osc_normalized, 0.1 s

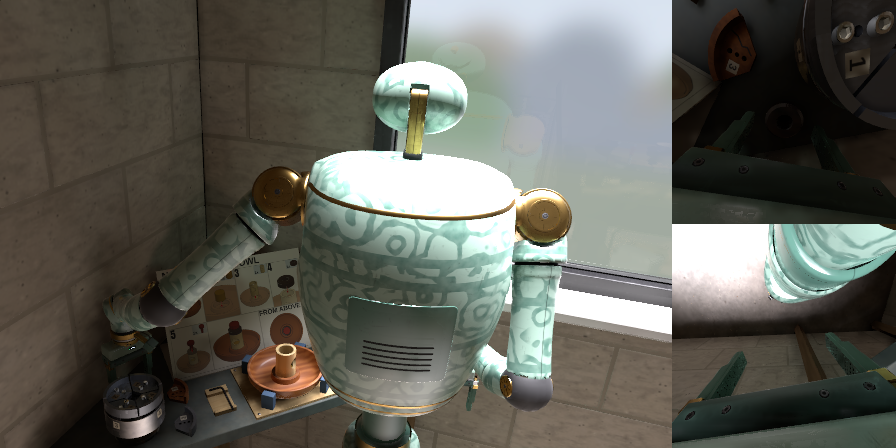R 179 -157 39, 0 1 -100, 0 100 1, 110. L 111 635 51, -3 -3 -100, -81 59 1, 80. Base. Camera -941 53 953, 92 8 -38, 11 -99 5

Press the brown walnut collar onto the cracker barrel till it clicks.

[0.000, 0.000, 0.000, 0.000, 0.000, 0.000, -1.00, 0.001, 0.007, -0.057, 0.000, 0.000, 0.000, -0.45, 0.000, 0.000, 0.000]
